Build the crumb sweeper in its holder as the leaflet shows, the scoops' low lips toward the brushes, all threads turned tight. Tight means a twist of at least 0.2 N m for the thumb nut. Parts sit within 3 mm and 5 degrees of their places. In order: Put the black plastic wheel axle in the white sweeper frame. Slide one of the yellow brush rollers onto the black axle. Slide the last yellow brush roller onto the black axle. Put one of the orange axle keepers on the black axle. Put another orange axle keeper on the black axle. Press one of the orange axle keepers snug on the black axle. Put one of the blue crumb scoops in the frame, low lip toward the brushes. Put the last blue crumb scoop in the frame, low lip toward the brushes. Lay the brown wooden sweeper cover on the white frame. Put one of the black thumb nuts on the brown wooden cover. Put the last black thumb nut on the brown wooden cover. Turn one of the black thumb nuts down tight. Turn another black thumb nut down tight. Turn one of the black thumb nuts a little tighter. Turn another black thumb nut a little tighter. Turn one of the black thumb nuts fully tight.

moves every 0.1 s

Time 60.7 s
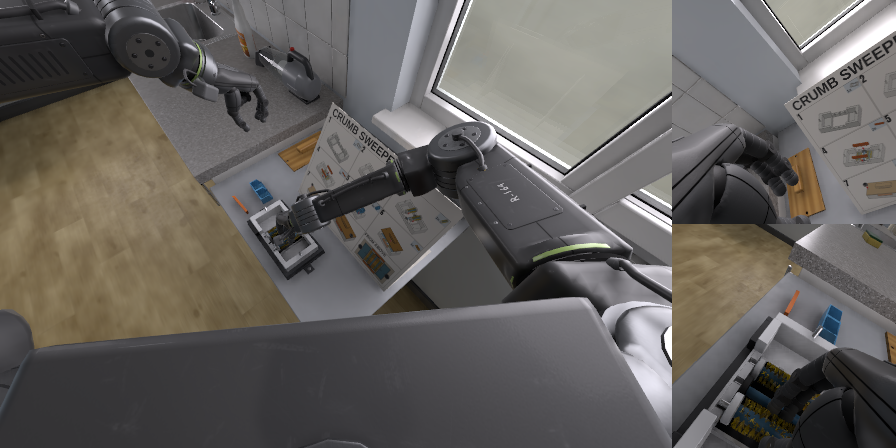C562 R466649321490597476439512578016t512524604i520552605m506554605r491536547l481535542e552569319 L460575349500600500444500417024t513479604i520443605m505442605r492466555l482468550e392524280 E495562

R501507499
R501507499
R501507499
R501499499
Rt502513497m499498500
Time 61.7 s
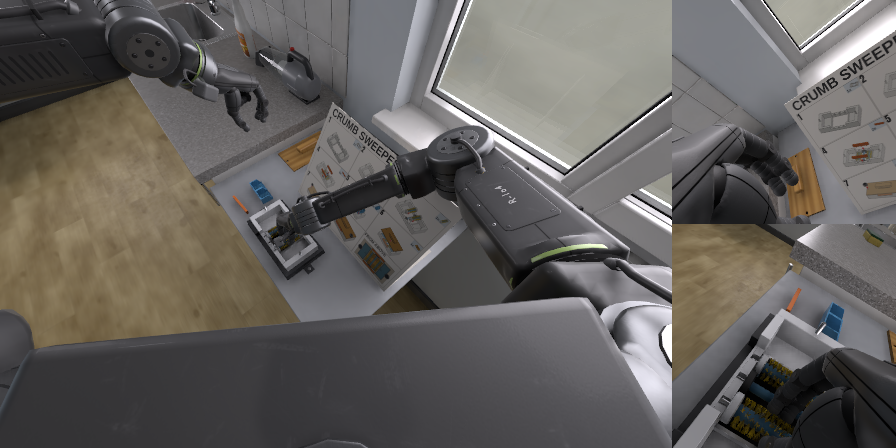C562 R466650321489597477439512578016t513524604i520552605m505553605r491536547l481535542e552570319 L460575349500600500444500417024t513479604i520443605m505442605r492466555l482468550e392524280 E495562

Rt501504499i500498499m500498499 L482501489500498500500
R501499499t500499500i500501500m500500499 L468504482500496500500
Rt500499500m500501500 L458507476500494500500
Rt500498500i500502500m500502500 L450510472500493500500
Rt500498500i500502500m500503500 L446514470500493500500
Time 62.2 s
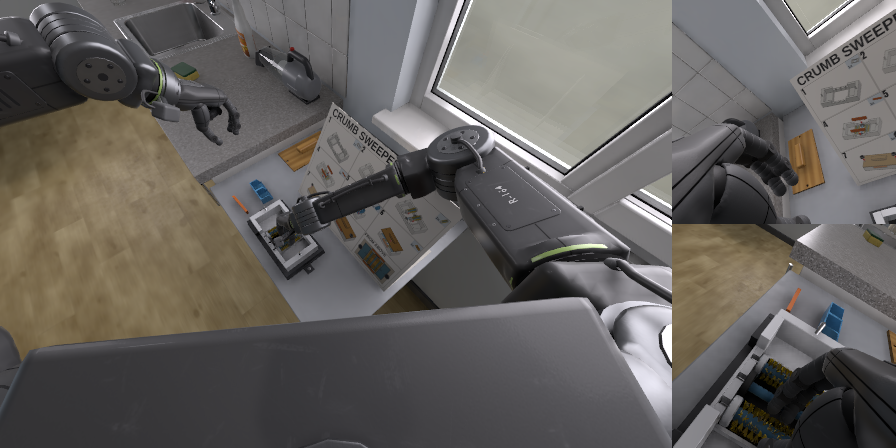C562 R466650321489597477439512578020t513522604i520553605m505555605r491536547l481535542e553570319 L445577341500600501450501413024t513479604i520443605m505442605r492466555l482468550e383528268 E495562

Rt500499500i500503500 L445518470500493501500e474522448
Ri500502500m500503500 L446521470499493501500
L448525471499493501500
L449530472499493500500
Rm500502501 L452535473500493500500
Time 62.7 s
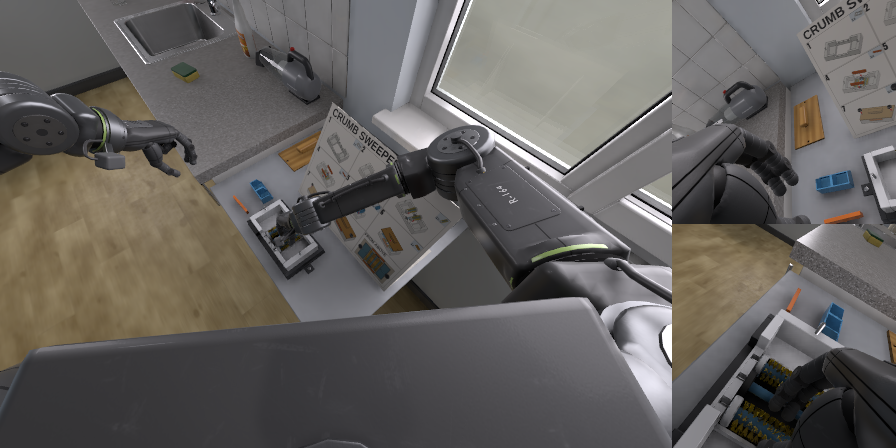C562 R466650321489597477439512578022t512521604i520556605m505556604r491536547l481535542e553570319 L423588330500600501459501409024t513479604i520443605m505442605r492466555l482468550e374539246 E495562

L454540474500494500500
Rm500503501 L459545476500494501500
Rm500503501 L463549479499495501500
L470554483499496501500
L475557486500497501500
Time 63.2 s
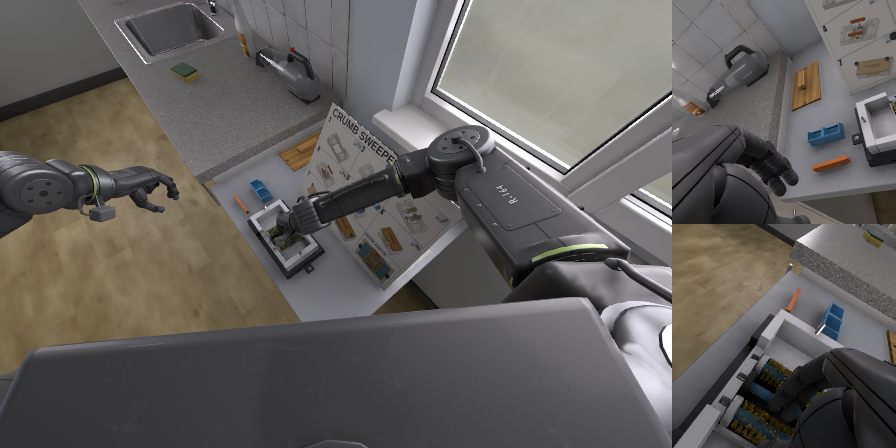C562 R466650322489597477439512578023t513521604i520556605m505557604r491536547l481535542e553570319 L407607321500600500465501406024t513479604i520443605m505442605r492466555l482468550e373548231 E495562

Rm500503502 L483555489500498501500
L489550492
L495540495500499500500
L498531497
Rm500504501 L500519498
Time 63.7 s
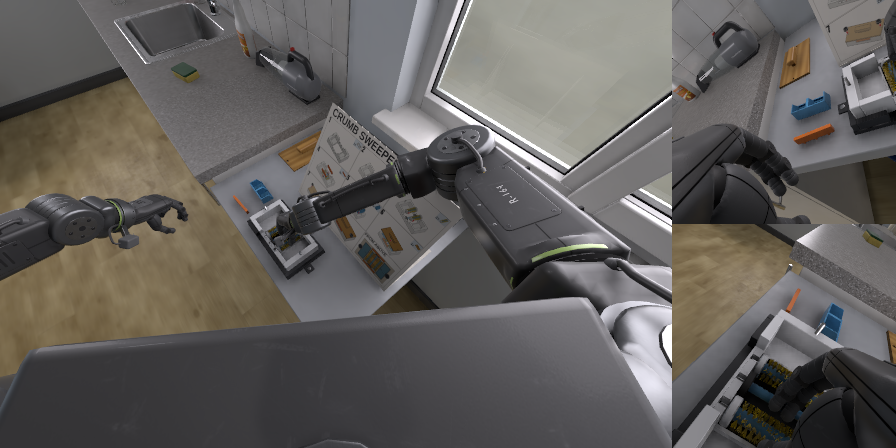C562 R466650322489597477439512578022t513521604i520556605m505556605r491536547l481535542e553570319 L403626319500600500467500406024t513479604i520443605m505442605r492466555l482468550e373549233 E495562

hold
hold
hold
R501496499m500505501
R501491499
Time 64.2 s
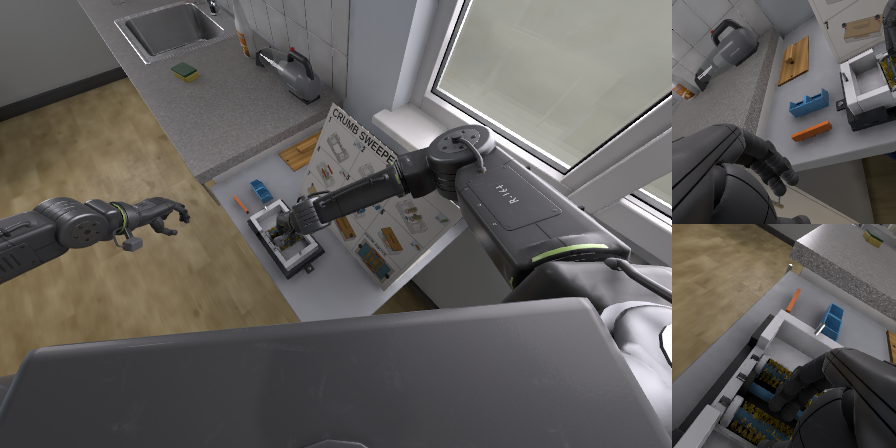C562 R467650321489597477439512578023t513521604i520556605m505558605r491536547l481535542e553570319 L403627318500600501467501406024t513479604i520443605m505442605r492466555l482468550e373549234 E495562

R501486500
R502482500i500501500m500501500r500499501l500500501
R507475505501499499500i500502500m500497499
R514468512501498498500r500498505l501498504e511471507
R521459520503497496500r500499504l501498505e516459508
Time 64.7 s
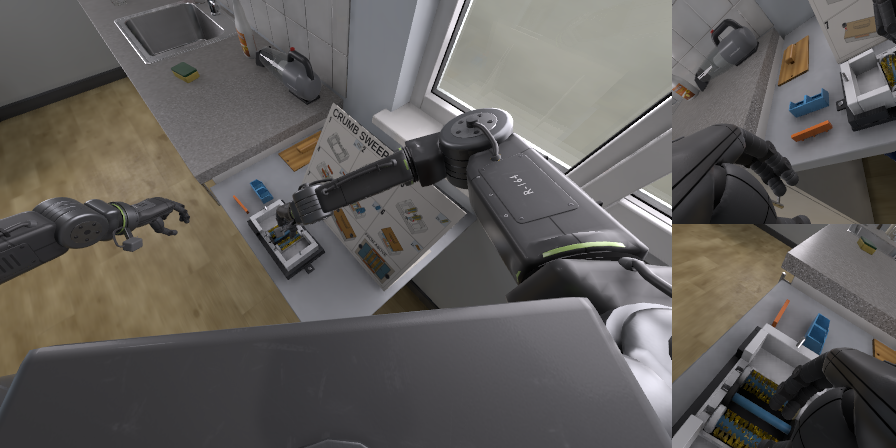C562 R469641324491597477438512578024t513521604i520557605m505558605r491534550l482534545e555564321 L403627318500600501467501406024t513479604i520443605m505442605r492466555l482468550e373549234 E495562

R527453526504496496500l500499504e519452507
R531449531506495495500r500500504l500500501
R533448533507493495500r500499504l500500501
R534448534508491495500r500499503l501500501
R535448534508490496500r500500502e529451493
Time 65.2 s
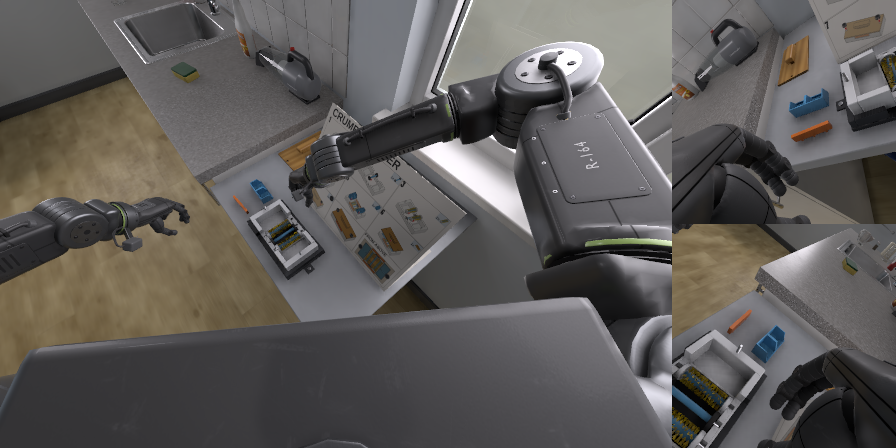C562 R481620338499599486432509573024t513521604i520558605m505558605r491533555l482533548e565544322 L403627318500600500467501406024t513479604i520443605m505442605r492466555l482468550e373549234 E495562

R536449534508488496500l500500501
R538450533508487496500l500500501
R539450533508485497500
R541451532507483497500
R542452532507481497500
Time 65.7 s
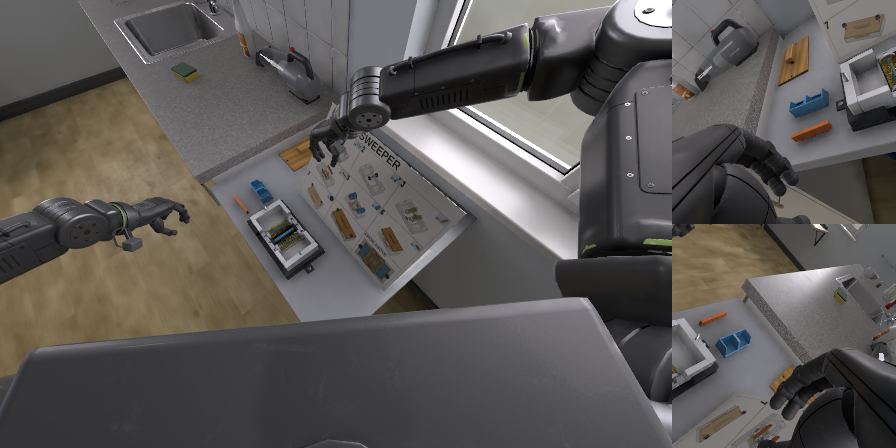C562 R497600352505600498419505559024t513521604i520558605m505558605r491534556l482533549e579528317 L403627318500600501467501406024t513479604i520443605m505442605r492466555l482468550e373549234 E495562

R544454531507479497500
R547456529506476497500
R550458527505473497500
R552464523503469497500
R552472519501467496500
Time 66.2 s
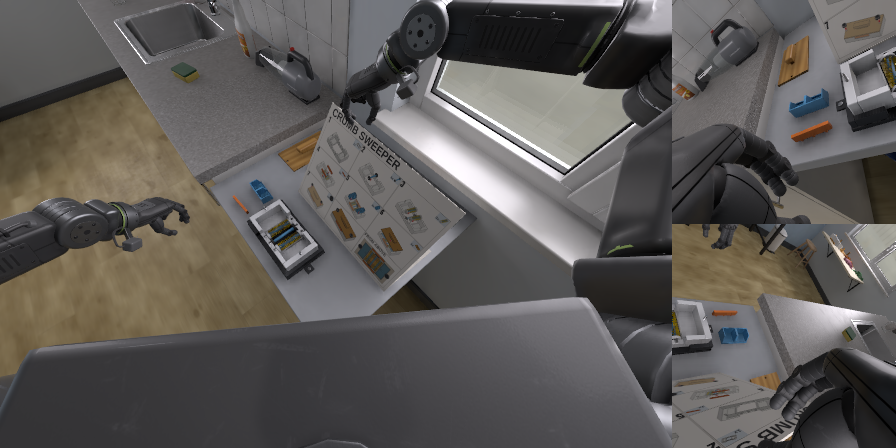C562 R516583365508599508404505527024t513521604i520558605m505558605r491534556l482533549e592529311 L403627318500600501467501406024t513479604i520443605m505442605r492466555l482468550e373549234 E495562

R550484514500466495500
R545494509499468495500e502510501
R532499505499477496500
hold
hold
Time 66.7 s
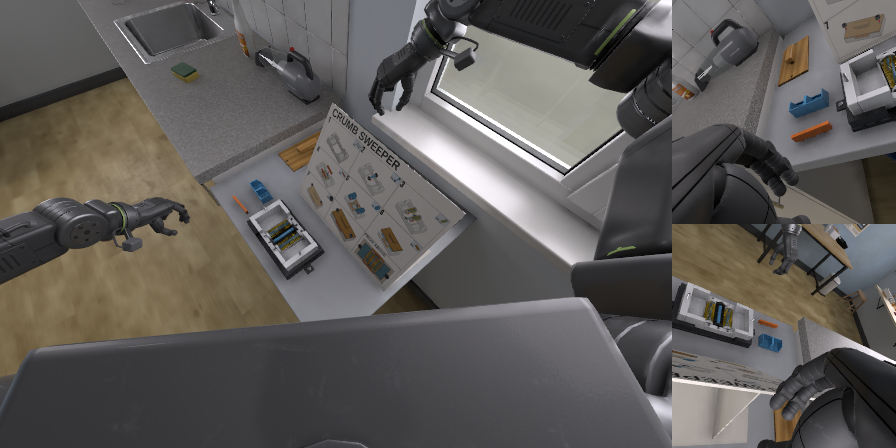C562 R530580369509599510401510493024t513521604i520558605m505558605r491534556l482533549e594533310 L402627318500600501467501406024t513479604i520443605m505442605r492466555l482468550e373549233 E495562

hold
hold
hold
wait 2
L502499500
hold
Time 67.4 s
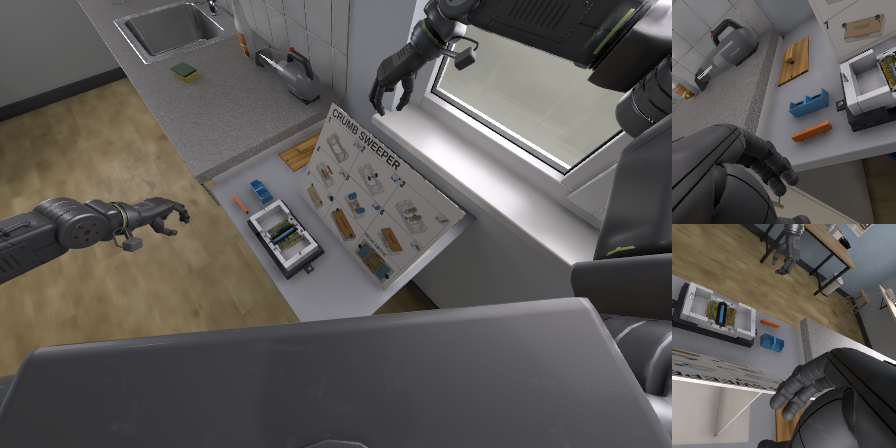C562 R530580369510599510401511493024t513521604i520558605m505558605r491534556l482533549e594533311 L403627318500600501467501406024t513479604i520443605m505442605r492466555l482468550e373549234 E495562

hold
L501499499
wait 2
R513511498500490496500
R525524497499480493500
R532541495498474491500
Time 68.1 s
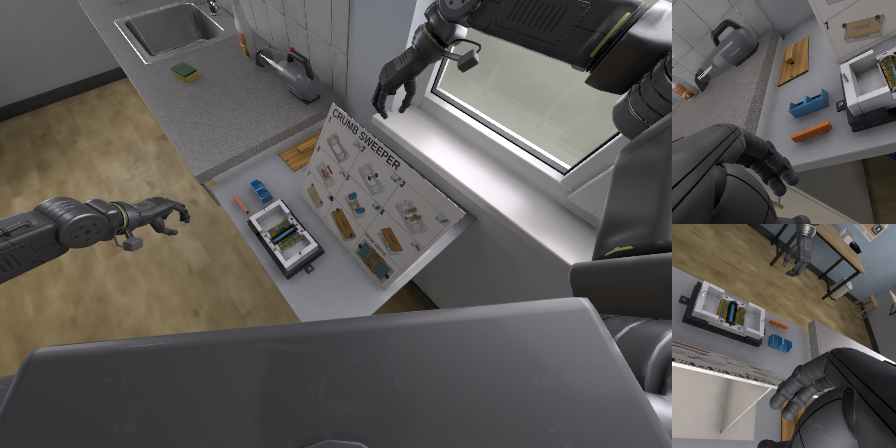C562 R533583369513599511402514484024t513521604i520558605m505558605r491534556l482533549e594534311 L403627319500600501467501406024t513479604i520443605m505442605r492466555l482468550e373549234 E495562

R531553493498474491500e495516505
R526562491498478491500e493515506 L501499499
R520566491499482492500e492517506
R515568491499486493500
R511569492500489494500
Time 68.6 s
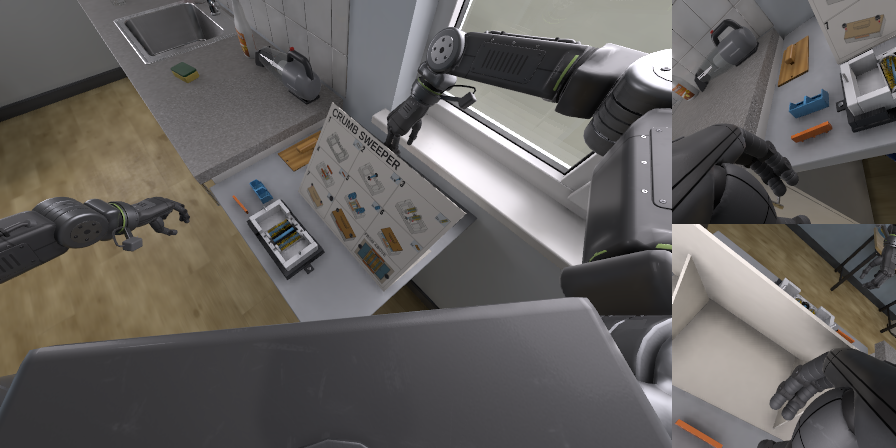C562 R543608366520597514414524455024t513521604i520558605m505558605r491534556l482533549e592542313 L403627318500600501467501406024t513479604i520443605m505442605r492466555l482468550e373549234 E495562

R509570493500492495500
R507569495501494496500
R505565495
R503560496501497499500
R502553497
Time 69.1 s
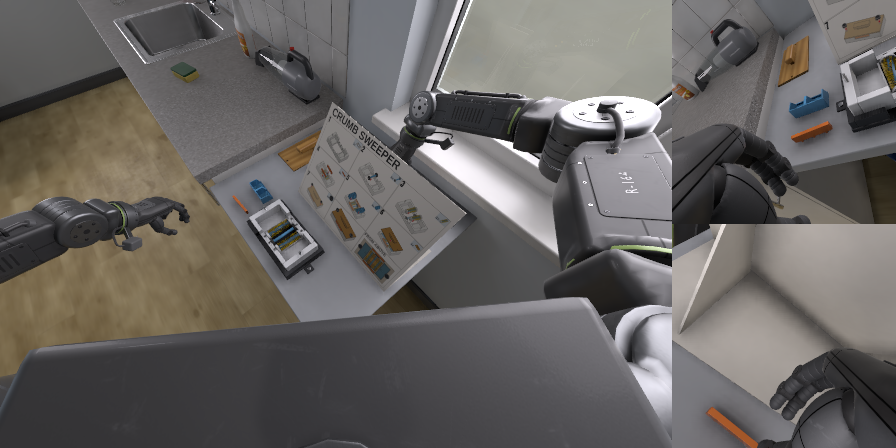C562 R546635365524596515420529448024t513521604i520558605m505558605r491534556l482533549e587556315 L403627318500600501467501406024t513479604i520443605m505442605r492466555l482468550e373549233 E495562

R501544497
R501529498
hold
hold
hold
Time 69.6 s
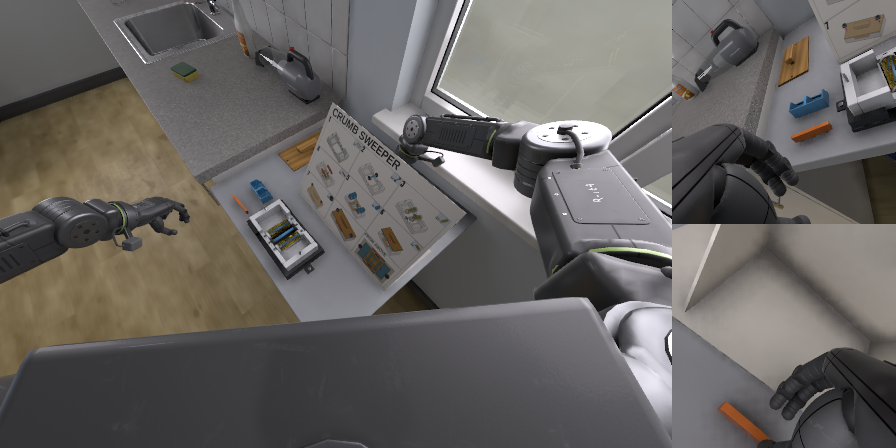C562 R546647364524596516420529447024t513521604i520558605m505558605r491534556l482533549e584564315 L403627318500600501467501406024t513479604i520443605m505442605r492466555l482468550e373549233 E495562

R501500499500500500500
hold
hold
R500499499
hold
hold
R500499499
hold
R500499499
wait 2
R502506499500500499500t500502500i500499500l501499501
R504512499t501506499i500496499m500497499r500500499l501500500
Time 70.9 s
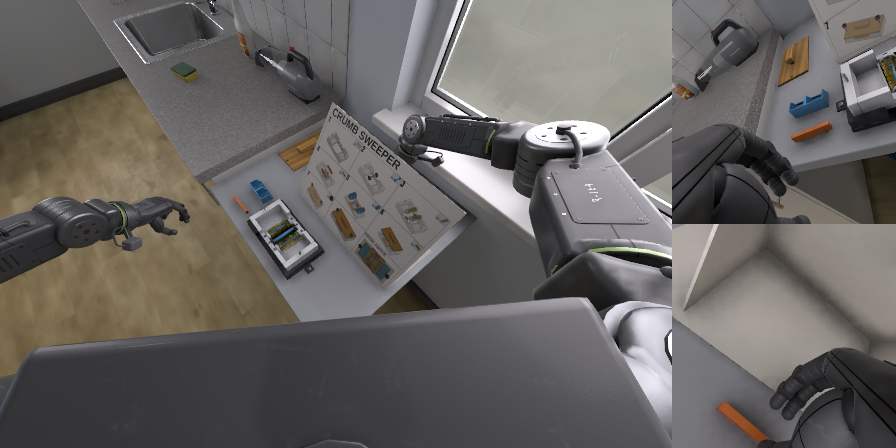C562 R546648365524596516420529447024t513521604i520558605m505558605r491534556l482533549e583564315 L403627318500600501467501406024t513479604i520443605m505442605r492466555l482468550e373549234 E495562

R505517500t500501500i500499500m500499500l500500501e490509500
R505517500t500505499i500497499m500498499l500500499e490509500
R505513501t500499501i500500501m500500501r501500500l500500501
R503509500t500502500i500499500m500499500
R502505499t500506499i499497500m500497500r500500499l500500499
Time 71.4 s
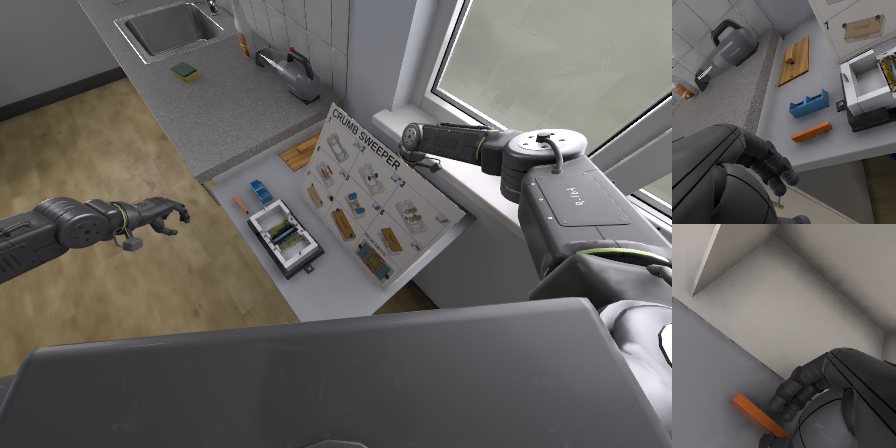C562 R548654365525596516420529447018t513525604i520555605m505556605r492534555l482533550e580568315 L403627318500600501467501406024t513479604i520443605m505442605r492466555l482468550e373549234 E495562

Rt500498500i500501500m500499500r499500500l501500500
Ri500501500
Rm500502501r500500501l500500501
hold
Rm500501500
hold
Rt500503500i500497500m500497500
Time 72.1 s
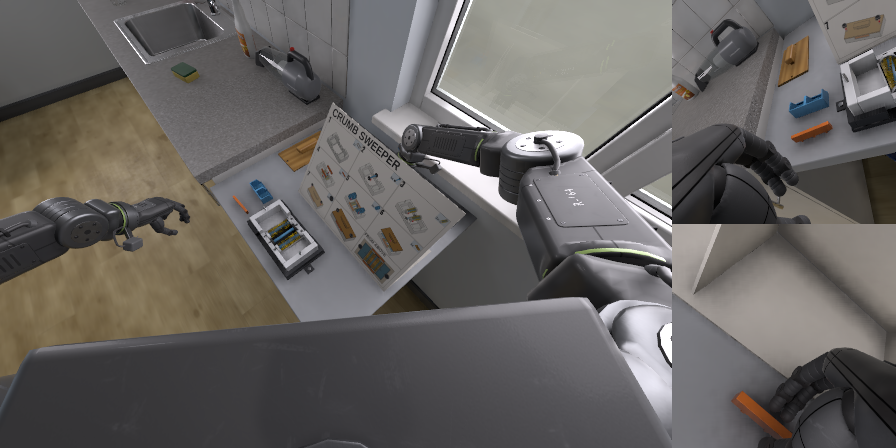C562 R548655365525596516420529447020t513523604i520555605m505556605r492534556l482533550e580568315 L403627318500600501467501406024t513479604i520443605m505442605r492466555l482468550e373549234 E495562

Rt500505500i500495500m500495500
hold
Rt500504500i500495500m500495500
Rt500504500i500495500m500495500
Rt500504500i500495500m500495500
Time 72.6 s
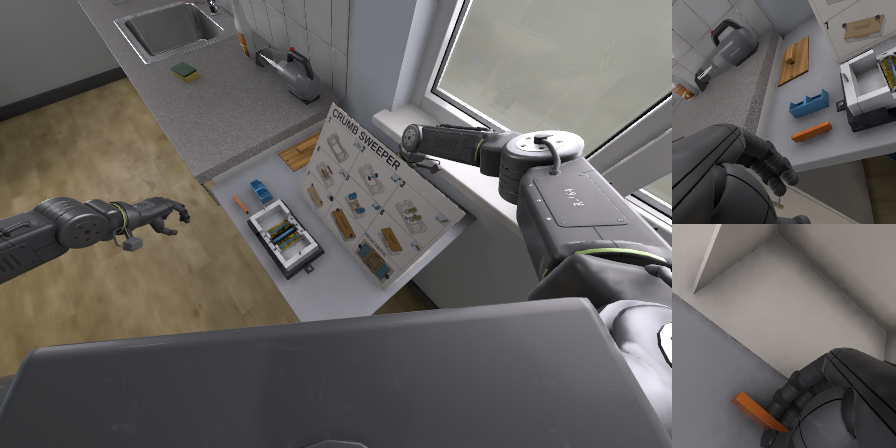C562 R548655365525596516420529447007t513529605i520548606m505549606r492534556l482533550e580568315 L403627318500600501467501406024t513479604i520443605m505442605r492466555l482468550e373549234 E495562

Rt500504500i500495500m500495500
Rt500501500i500499500m500499500
Rt501508497i499497498m500497498r500500499l500500499
Rt501515494i498494497m499494496r500500497l501500498
R501499499t502519492i498491496m499492495
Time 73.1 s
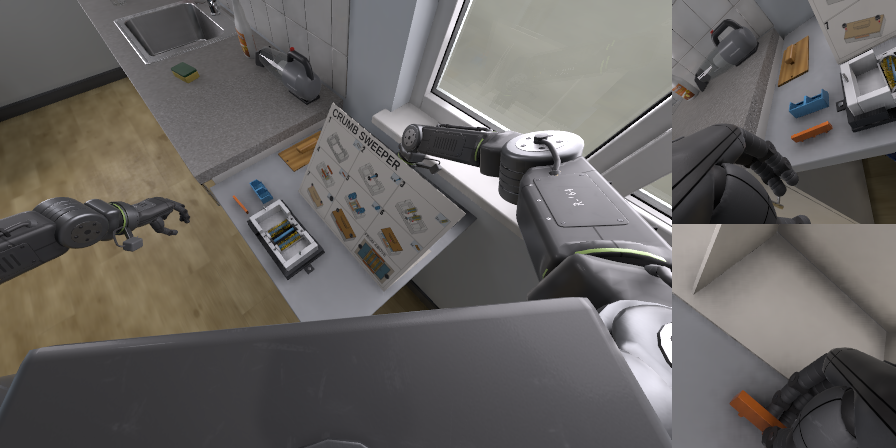C562 R548655365525596516420529447003t513531604i520547605m505547605r492534554l482533549e580568315 L403627318500600501467501406024t513479604i520443605m505442605r492466555l482468550e373549234 E495562

R501496499t502516494l501500498
R501490499m500492496r500500498l501500498
R501476499r500500498
R500461499r500500498l500500498
R500446498e520467499
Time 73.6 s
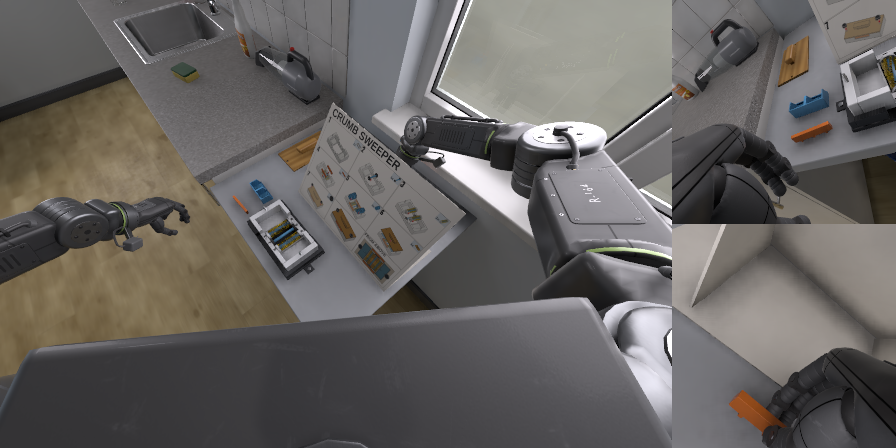C562 R548647365525596516420530447002t513532604i520546605m506547605r492534551l483533546e583564315 L403627318500600500467501406024t513479604i520443605m505442605r492466555l482468550e373549234 E495562

R499437498501499501500r500500498l500500498e521462498
R499431497501498501500e520461497
R498429496501498501500e518462495
R498428496501497501500r500501498l500501498e516464494
R497428495502497502500e513465494
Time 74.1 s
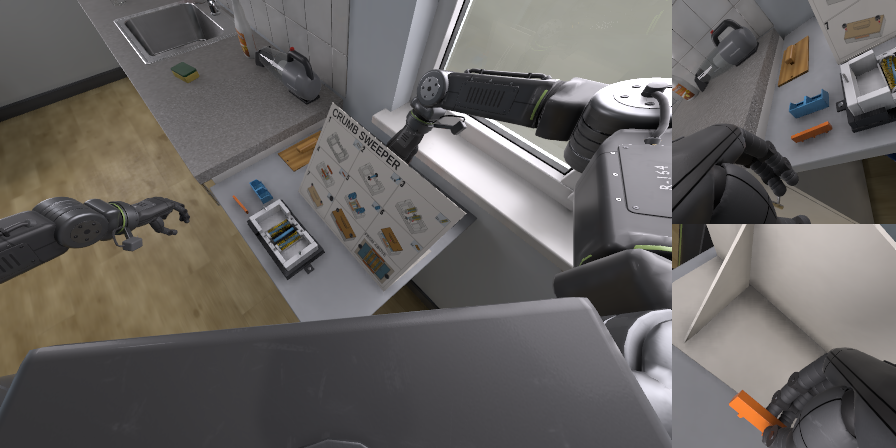C562 R546618364523595519422530446002t513532604i520546605m506547605r492534549l482534544e592548313 L403627318500600501467501406024t513479604i520443605m505442605r492466555l482468550e373549234 E495562

R495428494503496503500e510459493
R492428492503495504500e510464491
R490429490505494505500r499501499l500501499e510469490
R486430488506492506500e510475489
R481435485509491508500e511478488
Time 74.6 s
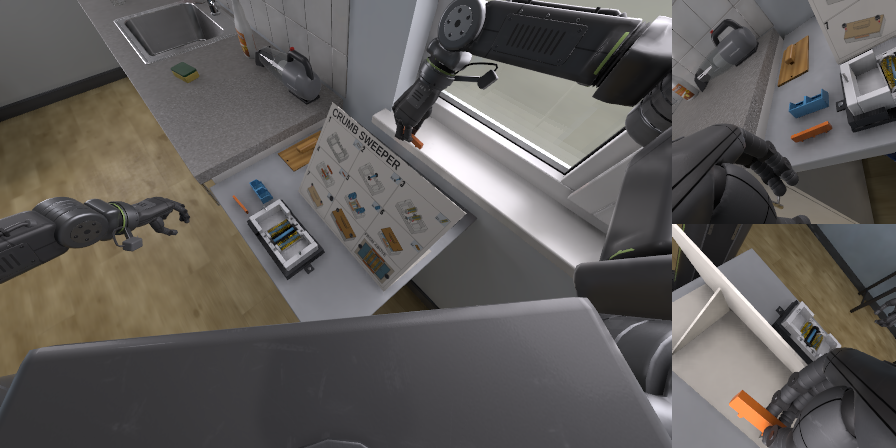C562 R542589361515595528424529441002t513532604i520546605m506547605r491535547l482535543e597534309 L403627318500600500467500406024t513479604i520443605m505442605r492466555l482468550e373549234 E495562

R474443481512490510500e511481488
R463460477514490512500e511489489
R454478473515491513500e508494492
R446498471513495512500
R442513470511498509500
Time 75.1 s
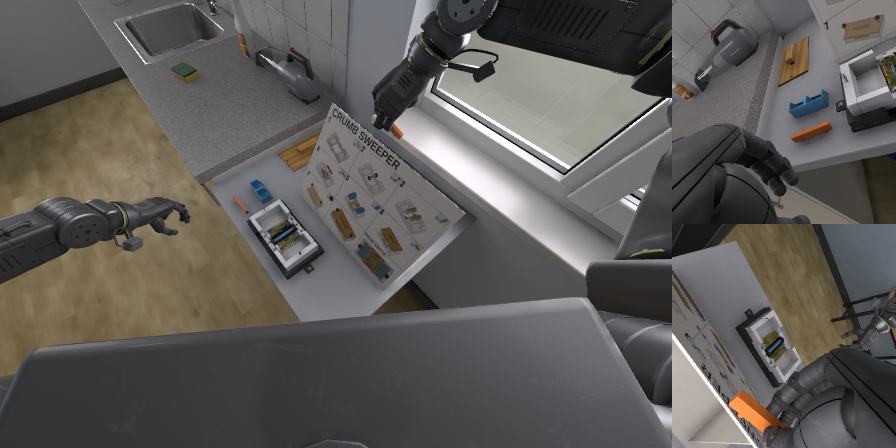C562 R525578352497589546427529439002t513532604i520546605m506547605r491535547l482535542e601529305 L403627319500600500467501406024t513479604i520443605m505442605r492466555l482468550e373549234 E495562

R440523471507501506500
R440528471504502503500e471498520
R440530471501503501500
R440531471499504499500
R440532472497504498500
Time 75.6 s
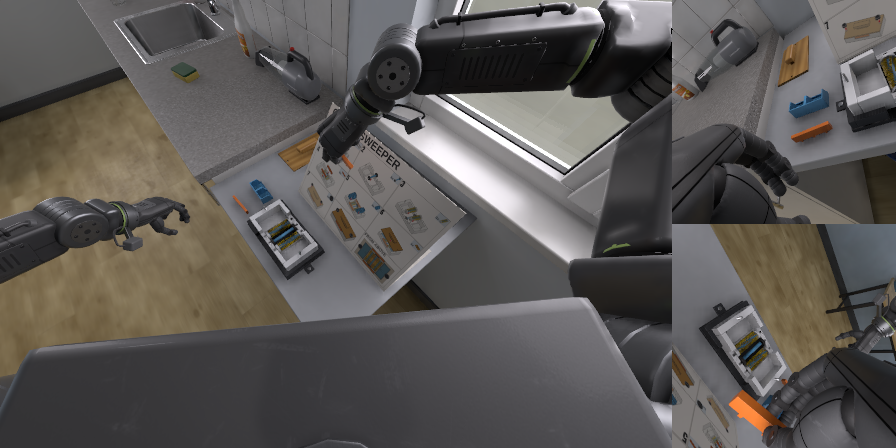C562 R500589341497587550424531443002t513532604i520546605m506547605r491535547l482535542e589528313 L403627318500600500467500406024t513479604i520443605m505442605r492466555l482468550e373549234 E495562

R441533472495504497500e440501525
R442534472494503496500
R443536472493503495500
R444538473492503495500
R446540474491503494500e432522510
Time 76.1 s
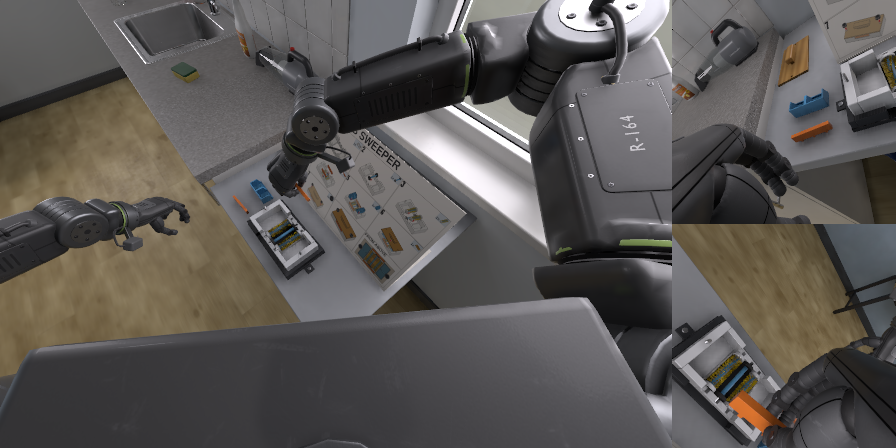C562 R477603330506591541423531444002t513532604i520546605m506547605r491535547l482535542e564531321 L403627318500600500467500406024t513479604i520443605m505442605r492466555l482468550e373549234 E495562

R449543474491502494500
R451547475491502495500
R456551477492501495500
R461555480492501496500e454561493
R470556484494501497500e466567490
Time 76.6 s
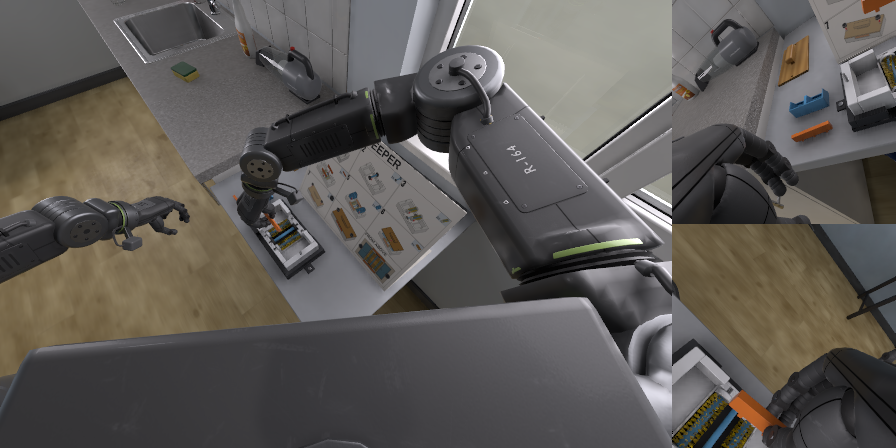C562 R459624320515594529425530441002t513532604i520546605m506547605r491535547l482535542e539546321 L403627319500600501467501406024t513479604i520443605m505442605r492466555l482468550e374549234 E495562

R479555488496501498500e477569486
R488548492498500499500e485556486
R494538494499500500500e491544487
R498524496e494529491
hold
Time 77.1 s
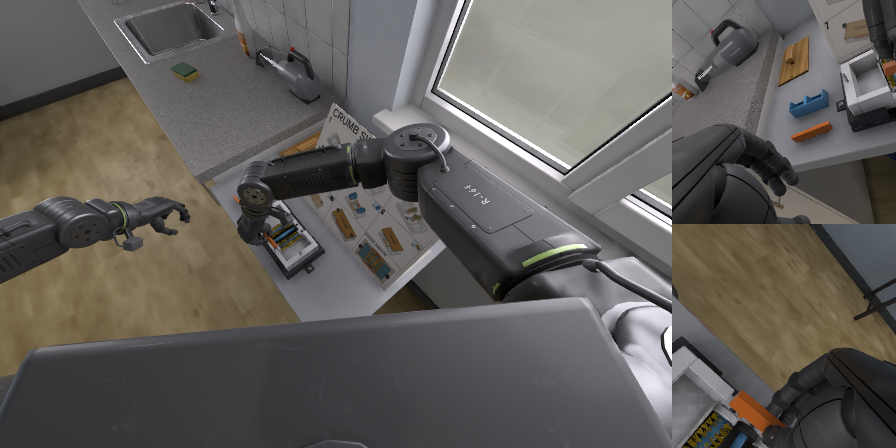C562 R454640318517595526425530441002t513532604i520546605m506547605r491535547l482535542e533567316 L403627319500600501467501406024t513479604i520443605m505442605r492466555l482468550e374549234 E495562

hold
R501501499
hold
hold
hold
hold
R502500499
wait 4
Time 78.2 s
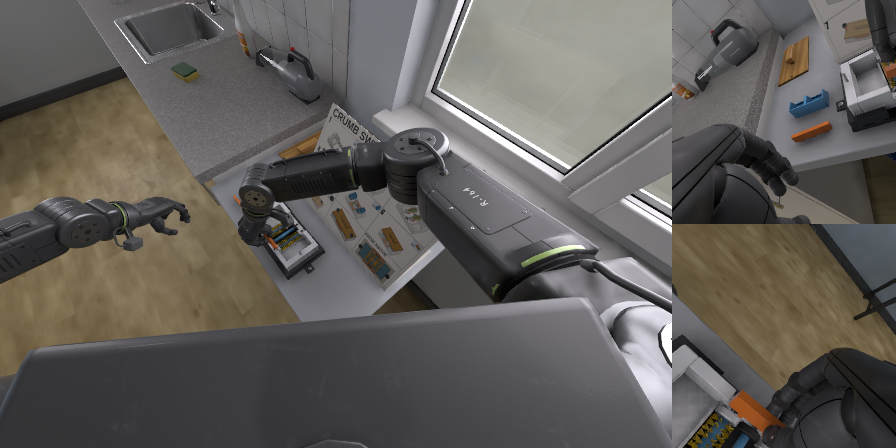C562 R455641318517595526425529441002t513532604i520546605m506547605r491535547l482535542e533569316 L403627319500600501467501406024t513479604i520443605m505442605r492466555l482468550e374549234 E495562

R501499500497500503500e504510498
R502500501493501506500e510519496
R503501502490501508500e514527493
R504502503490501508500e513529491
R503503502493501506500
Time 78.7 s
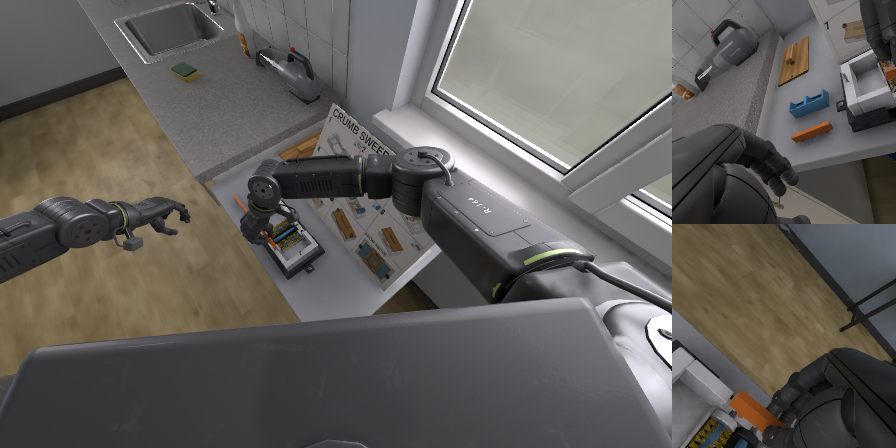C562 R455641318509598516423517439002t513532604i520546605m506547605r491535547l482535542e537576314 L403627319500600501467501406024t513479604i520443605m505442605r492466555l482468550e373549234 E495562

R502505501
R501506499
R501507498
R501507498500500500500
R501506498499500499500
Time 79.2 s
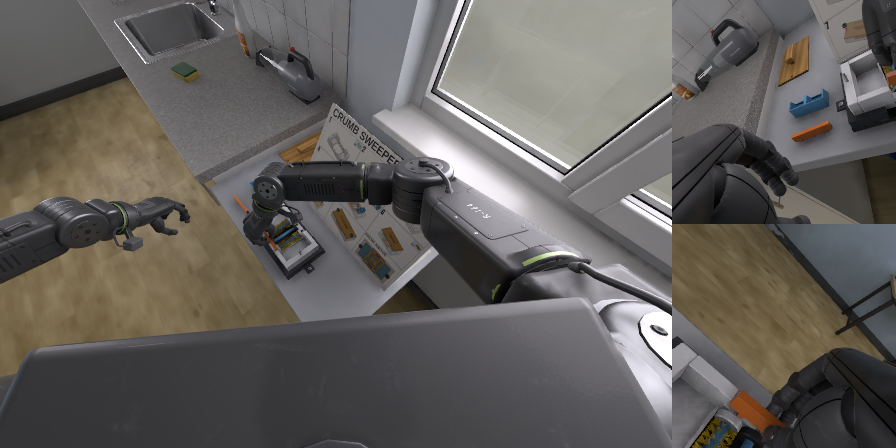C562 R455644318508599514422515439002t513532604i520546605m506547605r491535547l482535542e538580313 L403627319500600501467501406024t513479604i520443605m505442605r492466555l482468550e374549234 E495562

R501506500497500498500
R500506500494500496500
R500506501494500495500
R500505500495500496500
R501506500497500497500
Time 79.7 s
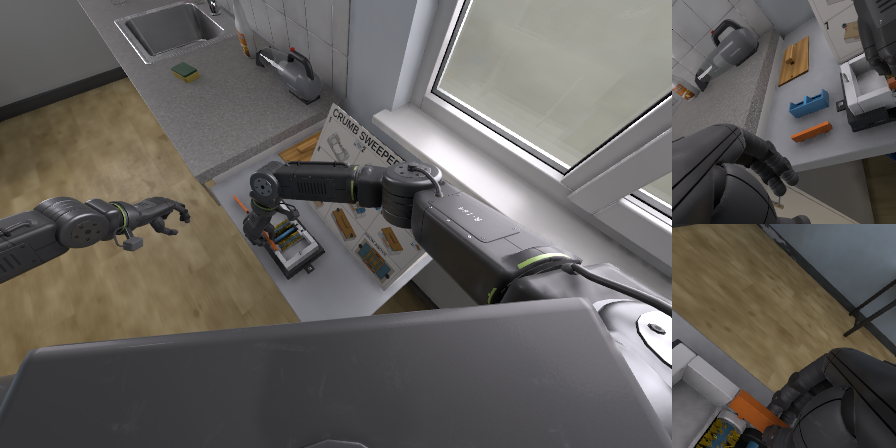C562 R454646319513599507423514438002t513532604i520546605m506546605r491535547l482535542e534581311 L403627319500600501467501406024t513479604i520443605m505442605r492466555l482468550e374549234 E495562

R501506500
R502499500501500501500
hold
hold
hold
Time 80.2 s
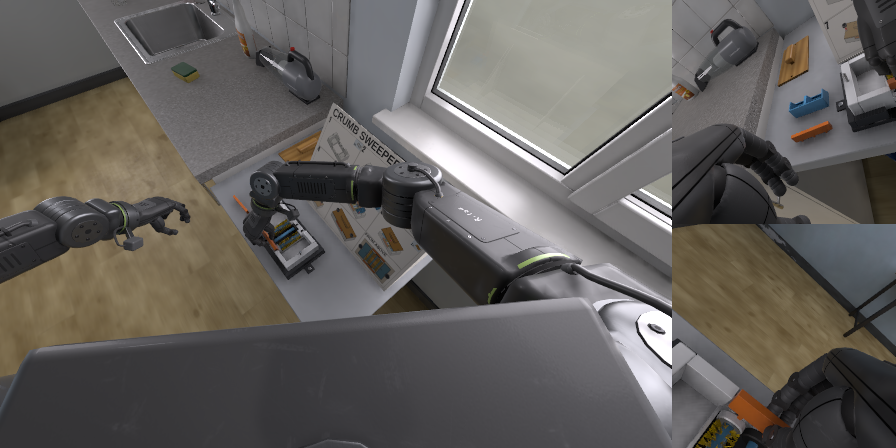C562 R454646319512599507423514438002t513532604i520546605m506547605r491535547l482535542e534581311 L403627319500600500467500406024t513479604i520443605m505442605r492466555l482468550e374549234 E495562

hold
hold
hold
R501498499
R501496499
R502496498501500501500
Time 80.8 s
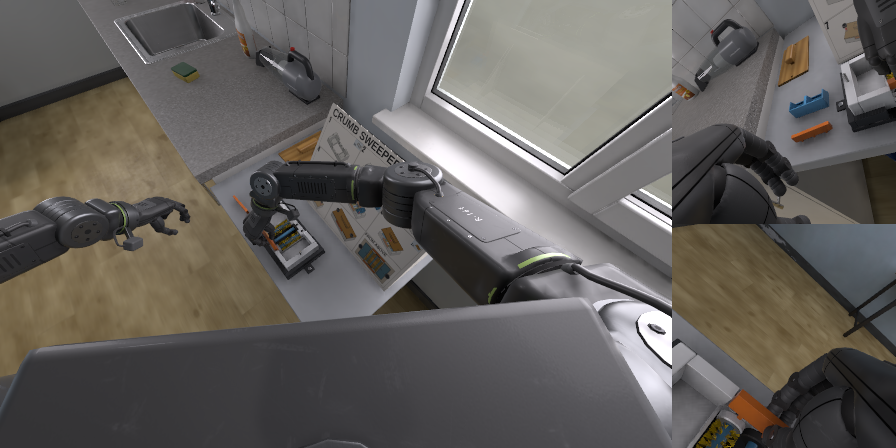C562 R454646318512599507423514438002t513532604i520546605m506547605r491535547l482535542e534581311 L403627319500600501467501406024t513479604i520443605m505442605r492466555l482468550e374549234 E495562

R503498497503499503500
R503501498501499502500
R502504499497499499500
R501505500495499497500
R500505499495500497500
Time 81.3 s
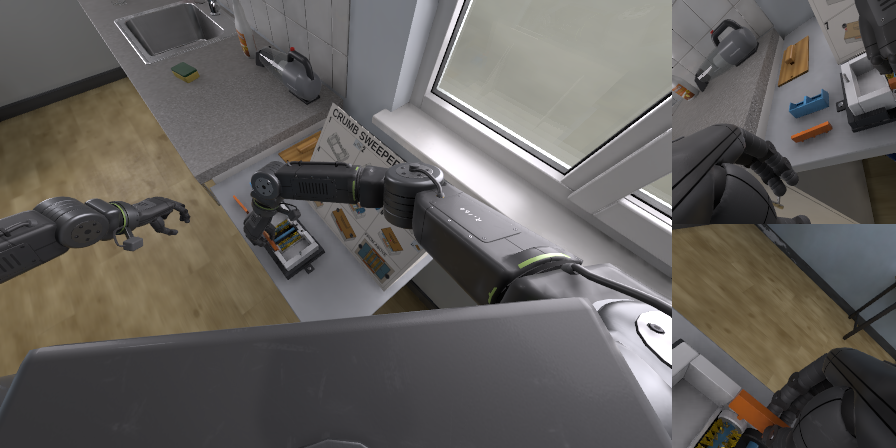C562 R454646318512599506423513437002t513532604i520546605m506547605r491535547l482535542e534581311 L403627319500600501467501406024t513479604i520443605m505442605r492466555l482468550e373549234 E495562

R500505499497500497500
R501506500
R502499500501500501500
hold
hold
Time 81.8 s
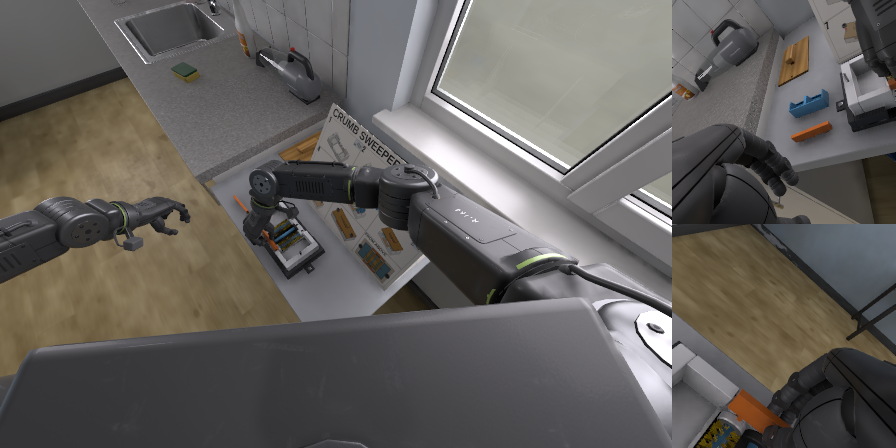C562 R454646319513599505424513437002t513532604i520546605m506547605r491535547l482535542e533581311 L403627319500600501467501406024t513479604i520443605m505442605r492466555l482468550e374549234 E495562

hold
hold
hold
R501495499
R502489499
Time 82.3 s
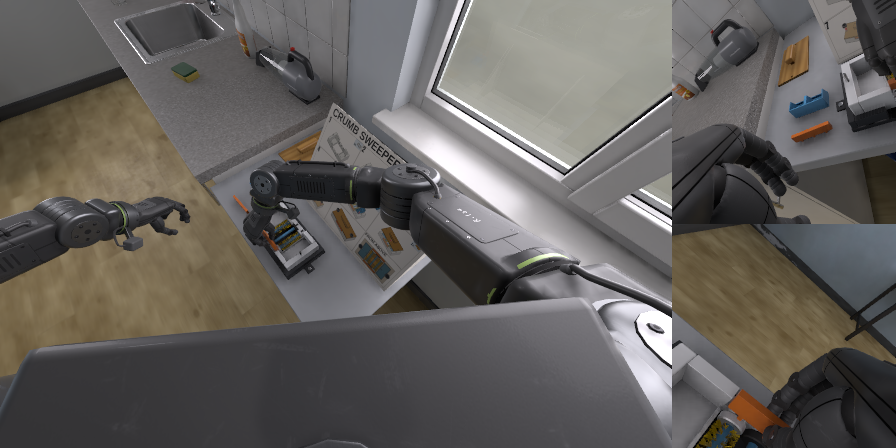C562 R454646318513599505423513437002t513532604i520546605m506547605r491535547l482535542e533581311 L403627319500600501467501406024t513479604i520443605m505442605r492466555l482468550e374549234 E495562

R501486499
R501486499
R501490498
hold
R501497499
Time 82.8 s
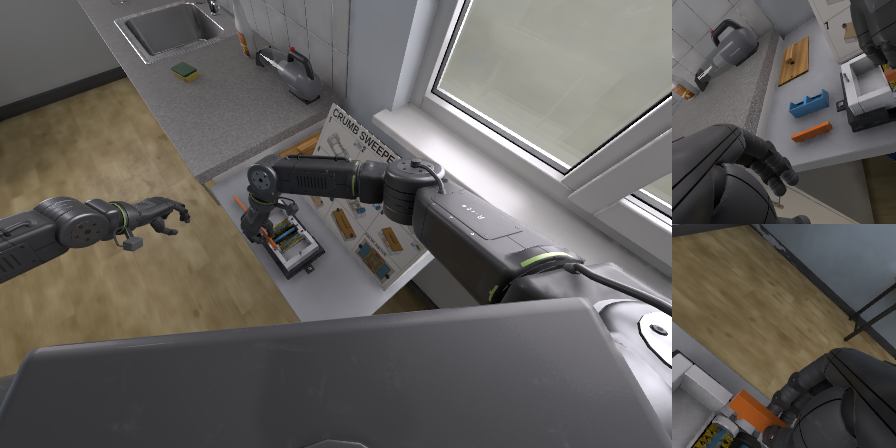C562 R454642318513599505423513437002t513532604i520546605m506547605r491535547l482535542e534579312 L403627319500600501467501406024t513479604i520443605m505442605r492466555l482468550e374549234 E495562

hold
hold
hold
R502499499500501502500
R502499499501503506500
R503499499502506509500
